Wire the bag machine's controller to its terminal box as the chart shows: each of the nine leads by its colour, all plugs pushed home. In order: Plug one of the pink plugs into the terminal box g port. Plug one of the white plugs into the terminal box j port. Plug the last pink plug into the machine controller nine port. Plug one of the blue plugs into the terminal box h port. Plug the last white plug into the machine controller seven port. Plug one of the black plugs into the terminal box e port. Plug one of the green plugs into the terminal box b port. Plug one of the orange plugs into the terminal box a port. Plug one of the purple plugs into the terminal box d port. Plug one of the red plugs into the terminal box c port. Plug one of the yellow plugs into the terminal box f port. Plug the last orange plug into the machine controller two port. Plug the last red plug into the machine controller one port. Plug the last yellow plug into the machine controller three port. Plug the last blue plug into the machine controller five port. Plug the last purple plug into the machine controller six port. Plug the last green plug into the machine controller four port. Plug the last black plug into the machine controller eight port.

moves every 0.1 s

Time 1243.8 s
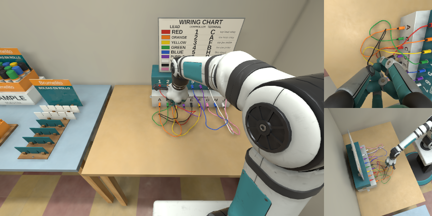C545 R516632385496597522587493548017t500525605i510495649m506511648r504489625l524510579e541535278 E500545

R514502495500507500500
R517502495500509500500
R518502495500510500500
R518503494500510500500
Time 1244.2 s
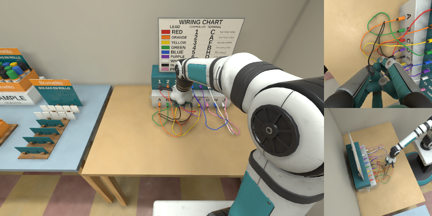C545 R522633383498597523593493536017t500525604i510495649m506511648r504489625l523510579e542535276 E500545

R518503494500510500500
R519502495500510500500
R519502496500510500500
R519503496500510500500
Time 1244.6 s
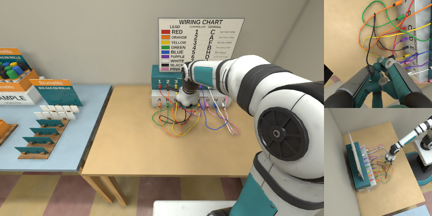C545 R530635381502597523597493522017t500525605i510495649m506511648r505489625l524510579e543535274 E500545

R519503496500509500500
R520502496500509500500
R521502497500509500500
R520503498500508500500
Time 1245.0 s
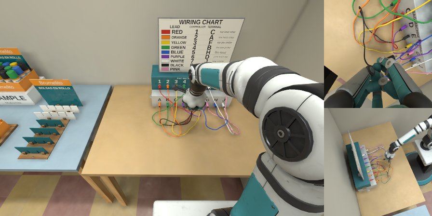C545 R538636380504597522599494508017t500525604i510495649m506511648r504489625l523510579e544534273 E500545

R520503499500508499500
R521502499500508499500
R521502500500508500500
R521502501500507500500
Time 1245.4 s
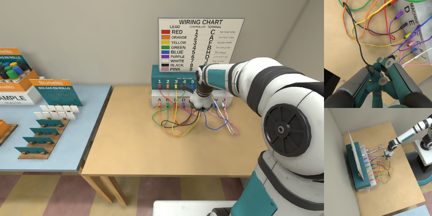C545 R547638380507597521600493496017t500524606i510495649m506511648r505489625l524509579e545535274 E500545

R522502501500507500500
R522502501500507500500
R522502502500506500500
R522502504501505499500
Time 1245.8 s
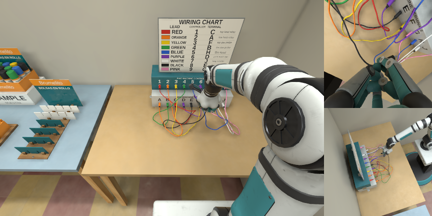C545 R556639381509598520599494486017t500525604i510495649m506511648r504489625l523510579e547535276 E500545

R522501505501505499500
R523501505500504500500
R523501505500503500500
R523501506
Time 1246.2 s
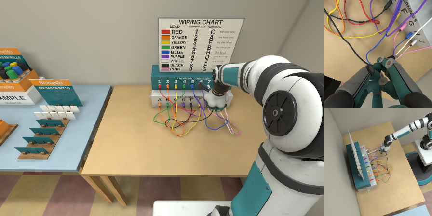C545 R566640384511597520598493480017t500524606i510495649m506511648r505489625l524509579e548536280 E500545

R522500507500501500500
R520500507500501500500
R516500506
R509500502
